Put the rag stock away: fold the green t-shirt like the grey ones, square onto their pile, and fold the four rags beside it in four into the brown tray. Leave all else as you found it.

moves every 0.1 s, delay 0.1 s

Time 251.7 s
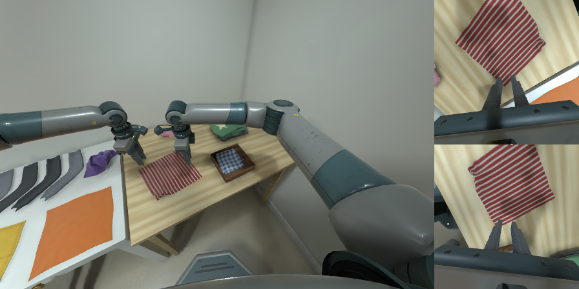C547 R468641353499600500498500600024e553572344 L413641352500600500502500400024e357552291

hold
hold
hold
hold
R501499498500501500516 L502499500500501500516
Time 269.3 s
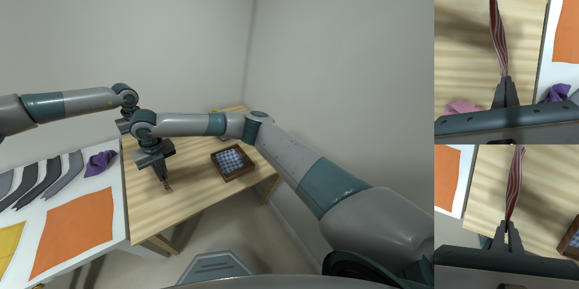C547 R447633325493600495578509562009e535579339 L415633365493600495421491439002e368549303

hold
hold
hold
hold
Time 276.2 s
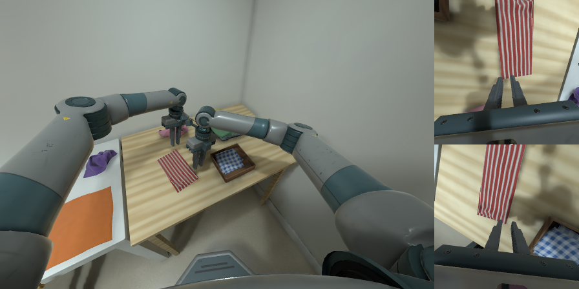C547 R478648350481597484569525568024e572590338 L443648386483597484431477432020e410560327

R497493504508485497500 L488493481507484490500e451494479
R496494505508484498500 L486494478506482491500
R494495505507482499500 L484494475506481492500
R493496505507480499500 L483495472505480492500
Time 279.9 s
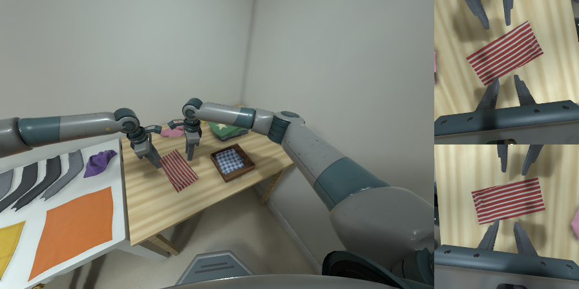C547 R466646364480598492467501595040e560582342 L432646352512599505532501405040e361558295

R492509505499482505500 L511508493500482499500
R490514503499482505500 L512511495500482500500
R488522501499484504500 L514513497500483500500
R487529499499487504500 L513514499500486500500
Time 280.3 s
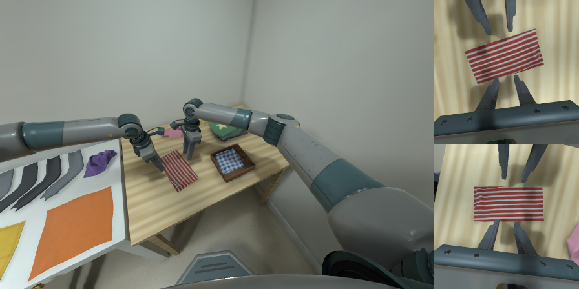C547 R462649366477596485448501585040e556584341 L435649350512599507552500414040e361560296

R489530496499492502500 L509510499500491500500
R493525496500496501500 L505505499
R496517495
R499511496
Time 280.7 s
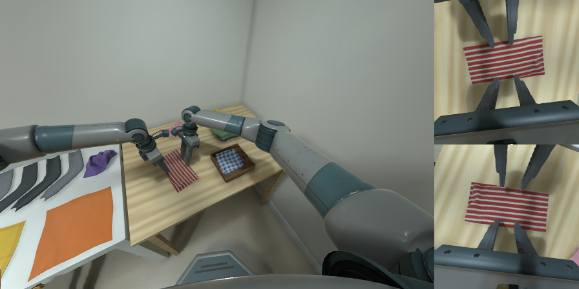C547 R458659365476595480438500578040e550589339 L438653350511599508562500422040e364563298

hold
R500502499
hold
hold
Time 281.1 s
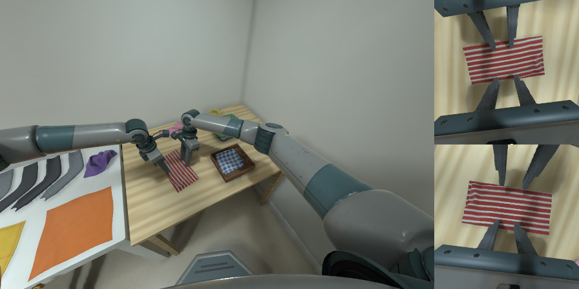C547 R458662365476595481438500578040e549591338 L439653350511599509562500422040e364563298

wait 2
R501500499
R501501498
R500502498
R500502498
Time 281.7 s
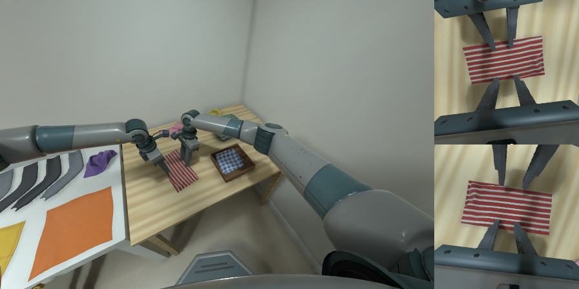C547 R458663365476595481438500578040e549591338 L439653350511599508562500422040e364563298

R500502498
R500503498
R500503498
R500503499
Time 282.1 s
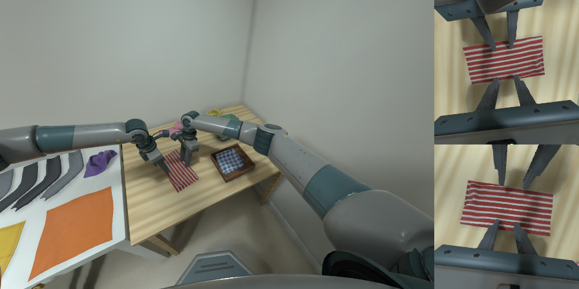C547 R457664364476595481438500578040e549592338 L439653350511599508562500422040e364563298

R500502499
R500503498
hold
hold
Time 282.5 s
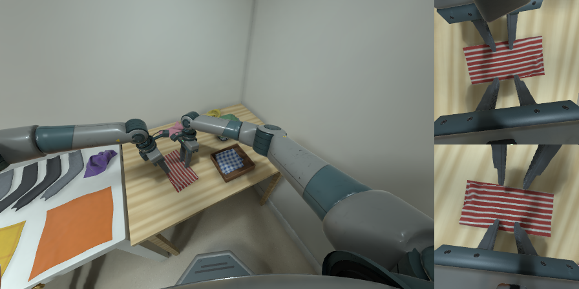C547 R457665365476595481438500578040e548592338 L438653350511599509562500422040e364563298

R501503498500500500494
R501502499
R501502499500500500494
hold
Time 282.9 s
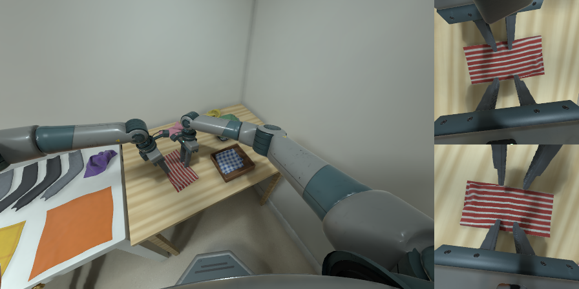C547 R457665365476595481438500578028e548592338 L438653350511599509562500422040e364563298

R501502499500500500494
hold
R501502499500500500494
hold
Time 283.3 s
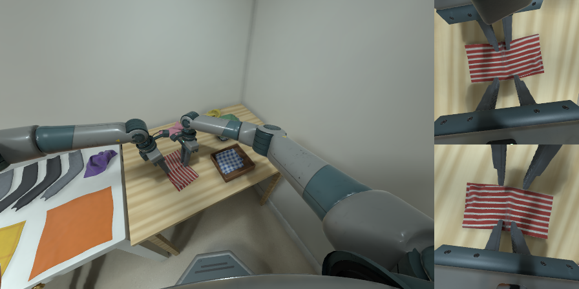C547 R457664365476595481438500578016e548592338 L438653350511599509562500422040e364563298

R502501499500500501494
hold
R502502498500500500496
hold
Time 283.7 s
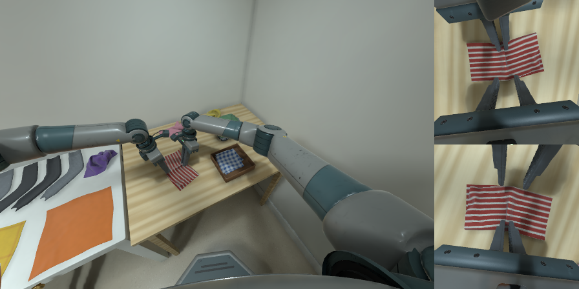C547 R457664365475595481437499578005e549592338 L438653350511599508562500422040e364563298

R501502498500500500497
hold
hold
hold
hold
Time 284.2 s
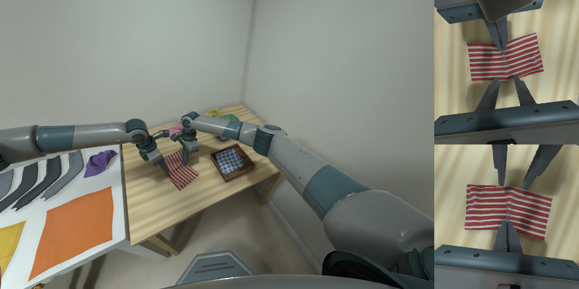C547 R457664365475595481437499578004e549592338 L438653350511599509562500422040e364563298

R501502499500500500504
hold
R501501499
hold
hold
R501502499
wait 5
R501500499
R501498498 L501500500
R501494498 L501501500
R500490498499501500500 L501502500
R500485498 L501503499
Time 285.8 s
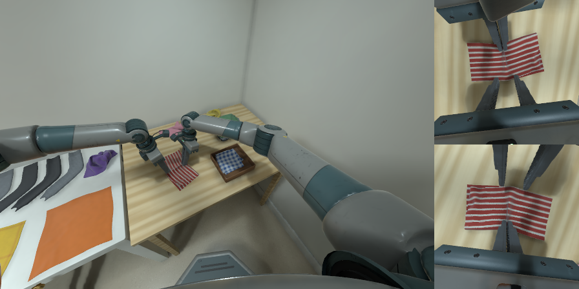C547 R457664364476595481437499578003e549592338 L438654350511599508562500422040e364563298

R499482497 L501503499
R499483497 L501504499
R500485498 L501503500
R501488499 L501502500
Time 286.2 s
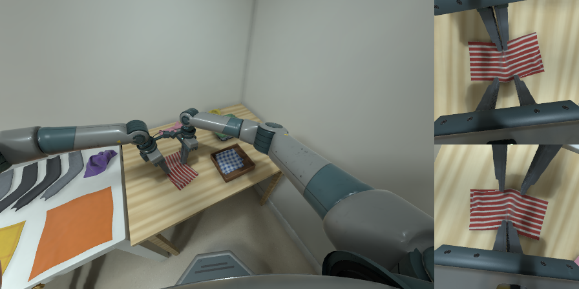C547 R456659364475595481438500579003e549590338 L439655350511599508562500422040e364564298

R501491499 L501501500
L501500499
hold
hold
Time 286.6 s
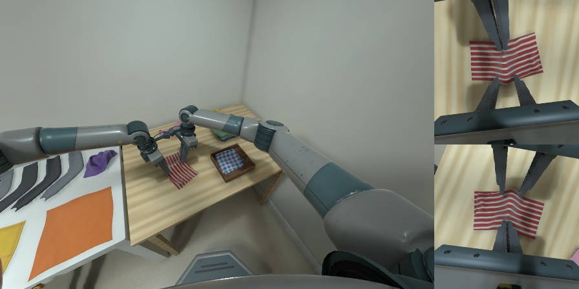C547 R456656364476595481438500578003e549589339 L439656350511599508562500422040e364564298

L501500499501501500503
L501502499
L502505499
L502508500
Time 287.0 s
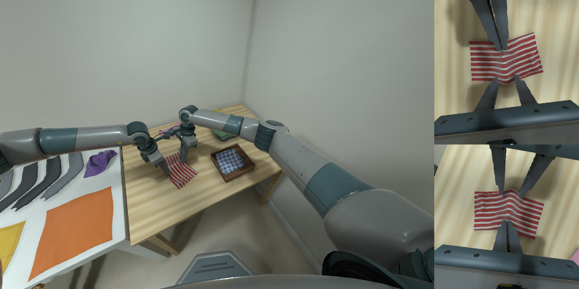C547 R456656364476595481438500578003e549589339 L439656350511599509562500421043e364565298

L503511500e503504503
L503513500501500499500
L503513500
L502512499
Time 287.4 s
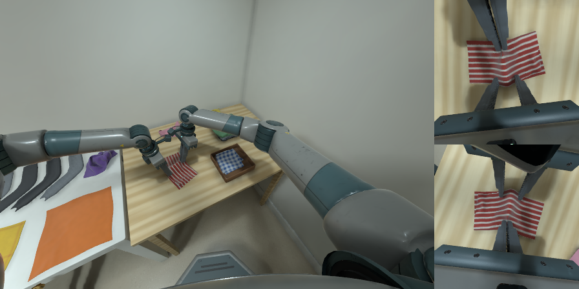C547 R456656364476595481438500578003e549589339 L439660350512599509562500421043e365566299

L502508500
L502505500501500500497
hold
L501501499500500500500
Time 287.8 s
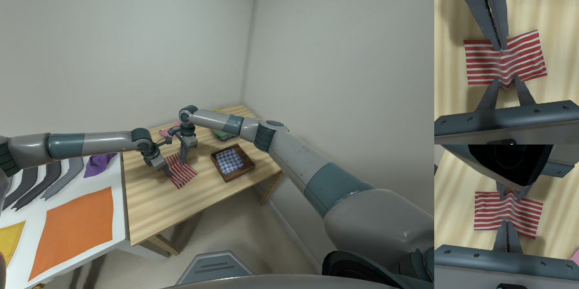C547 R456656364476595481438500578003e549589339 L440664351512599510562501421040e365568299

hold
hold
hold
L501499499500500500503
L501499499500500500503
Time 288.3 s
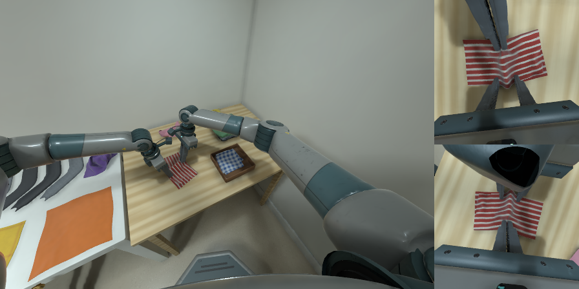C547 R456656364476595481438500578003e549589339 L440664350512599510562500421040e365568299

hold
L501498499500500500497
hold
hold
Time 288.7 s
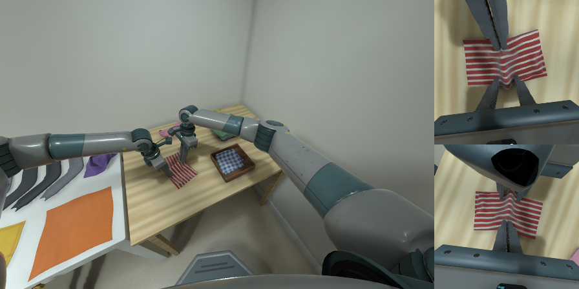C547 R456656364476595481438500578003e549589339 L440664350512599510562500421040e365569298

L501499499
hold
L501500499
L501501499500500500503
hold
L501501500
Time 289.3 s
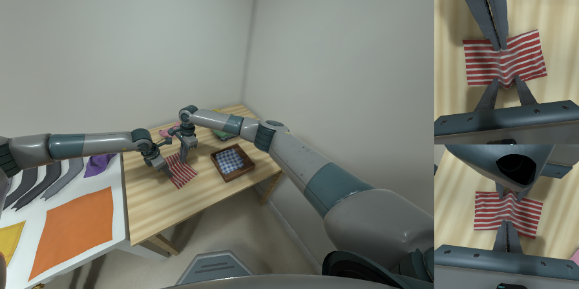C547 R456656364476595481438500578003e549589339 L440664350512599510562500421043e365569298

L501501500500500500497
hold
hold
hold
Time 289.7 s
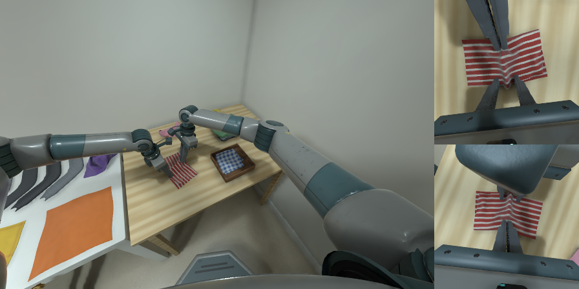C547 R456656364476595481438500578003e549589339 L440665351513599510562500421040e365569299

hold
L501499499501500500494
L501500499
L501500499500500500494
hold
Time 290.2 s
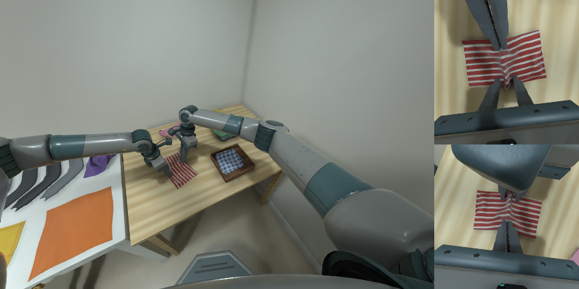C547 R456656364476595481438500578003e549589339 L440665351513599510562500421028e365569298

L501500499500500501494
hold
L501501499500500500494
L501501499500500500500
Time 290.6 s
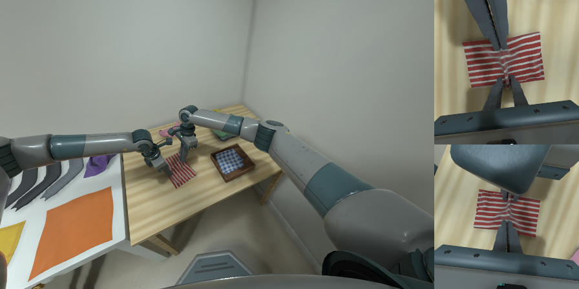C547 R456656364476595481438500578003e549589339 L440665351512599510562501421016e365569299

L501500499500500500494
hold
L501501499500500500497
hold
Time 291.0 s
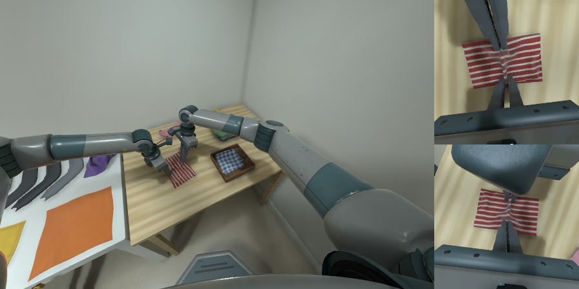C547 R456656364476595481438500578003e549589339 L440665351512599510562500421006e365569299

L501500499500500500497
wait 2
L501501500
hold
L501500499500500500504
hold
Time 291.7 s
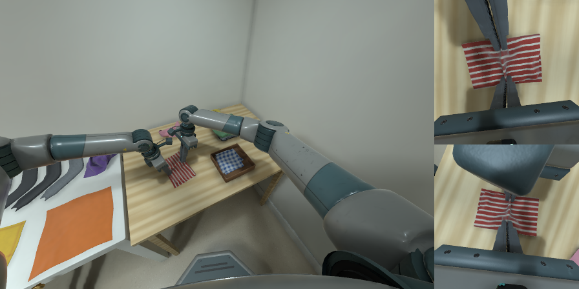C547 R456656364475595481438500578003e549589339 L440665351512599510562500421004e365569299

L501501499
hold
hold
L501500499
hold
hold
L501501499
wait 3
L501500499
hold
hold
R501497499500500499500 L501497499
R501495499 L501493499
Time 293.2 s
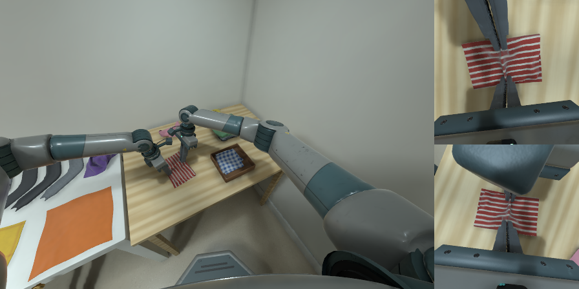C547 R456656364476595481438500579003e549589339 L440665351513599510562500421004e365569299

R501492499 L501486499501500500500
R502490499501500499500 L501479499
R503485499 L502471499501500499500
R505481499501500499500 L503465498
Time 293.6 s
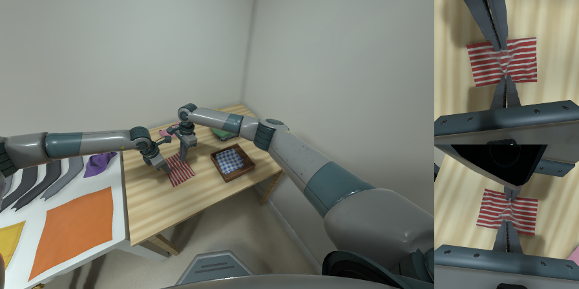C547 R456654363477595481438501579003e549587339 L440660350513599511562501421004e365568298

R507476500501500499500 L504460498501500498500
R508473500501500498500 L505458498
R512469500502500498500 L509457498501500499500e499479501
R516465500502500497500 L512458497501499499500e501478503
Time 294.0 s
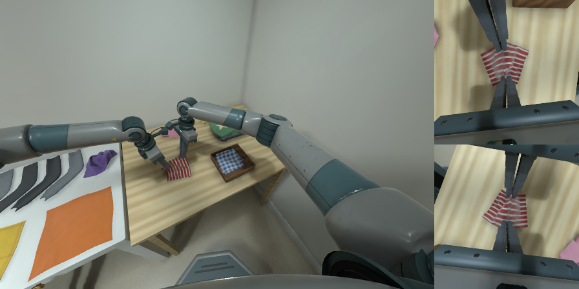C547 R458646364478596482438500579003e551584341 L441647350515598512562500421004e362562296

R522461500 L519458498e507477509
R527461499501500498500e520476507 L525461497500500499500
R531465499501500498500 L530466497
R534472498501500497500 L533472497
